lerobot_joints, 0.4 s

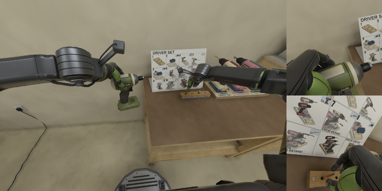R joints 106 53 -122 89 -118 58 -101, 588 -368 85, 0 1 -100, 87 -49 0, 9, tips 15 30 125, 15 63 125, 6 44 75, -10 40 67, -21 39 60. L joints 108 41 -87 127 -117 76 -69, 456 44 273, 17 -44 -88, -98 -20 -9, 45, tips 14 -14 124, 21 -75 125, 3 -73 126, -12 -71 121, -27 -85 110. Torso joints 369. Base. Camera 105 -8 539, 70 -6 -71, -9 -100 0
{"right_j1.pos": 106.1, "right_j2.pos": 52.6, "right_j3.pos": -122.3, "right_j4.pos": 89.3, "right_j5.pos": -118.0, "right_j6.pos": 57.8, "right_j7.pos": -101.0, "right_grip.pos": 9, "right_thumb_x.pos": 15.2, "right_thumb_y.pos": 29.8, "right_thumb_z.pos": 124.8, "right_index_x.pos": 15.4, "right_index_y.pos": 63.5, "right_index_z.pos": 125.2, "right_middle_x.pos": 6.4, "right_middle_y.pos": 43.6, "right_middle_z.pos": 74.8, "right_ring_x.pos": -9.8, "right_ring_y.pos": 40.0, "right_ring_z.pos": 66.5, "right_little_x.pos": -21.4, "right_little_y.pos": 38.9, "right_little_z.pos": 60.0, "left_j1.pos": 108.3, "left_j2.pos": 41.2, "left_j3.pos": -87.5, "left_j4.pos": 126.9, "left_j5.pos": -117.0, "left_j6.pos": 76.3, "left_j7.pos": -69.2, "left_grip.pos": 47, "left_thumb_x.pos": 14.0, "left_thumb_y.pos": -14.0, "left_thumb_z.pos": 124.3, "left_index_x.pos": 20.9, "left_index_y.pos": -74.7, "left_index_z.pos": 125.4, "left_middle_x.pos": 3.3, "left_middle_y.pos": -73.1, "left_middle_z.pos": 125.6, "left_ring_x.pos": -12.4, "left_ring_y.pos": -71.5, "left_ring_z.pos": 121.4, "left_little_x.pos": -27.3, "left_little_y.pos": -85.0, "left_little_z.pos": 109.6, "t1.pos": 369.0, "forward.pos": 0.0, "left.pos": 0.0, "turn_left.pos": 0.0}

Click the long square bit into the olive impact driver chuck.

{"right_j1.pos": 103.2, "right_j2.pos": 52.1, "right_j3.pos": -122.6, "right_j4.pos": 88.7, "right_j5.pos": -120.6, "right_j6.pos": 55.8, "right_j7.pos": -98.6, "right_grip.pos": 9, "right_thumb_x.pos": 15.2, "right_thumb_y.pos": 29.9, "right_thumb_z.pos": 124.8, "right_index_x.pos": 14.8, "right_index_y.pos": 63.4, "right_index_z.pos": 125.3, "right_middle_x.pos": 6.3, "right_middle_y.pos": 43.5, "right_middle_z.pos": 74.7, "right_ring_x.pos": -9.9, "right_ring_y.pos": 40.2, "right_ring_z.pos": 66.1, "right_little_x.pos": -21.2, "right_little_y.pos": 38.9, "right_little_z.pos": 60.1, "left_j1.pos": 108.5, "left_j2.pos": 41.3, "left_j3.pos": -87.2, "left_j4.pos": 126.8, "left_j5.pos": -116.5, "left_j6.pos": 76.4, "left_j7.pos": -69.4, "left_grip.pos": 32, "left_thumb_x.pos": 19.0, "left_thumb_y.pos": -61.0, "left_thumb_z.pos": 107.3, "left_index_x.pos": 20.3, "left_index_y.pos": -49.2, "left_index_z.pos": 118.2, "left_middle_x.pos": 4.1, "left_middle_y.pos": -58.4, "left_middle_z.pos": 121.2, "left_ring_x.pos": -12.0, "left_ring_y.pos": -64.3, "left_ring_z.pos": 119.9, "left_little_x.pos": -27.3, "left_little_y.pos": -84.0, "left_little_z.pos": 109.7, "t1.pos": 369.2, "forward.pos": 0.0, "left.pos": -0.1, "turn_left.pos": 0.0}
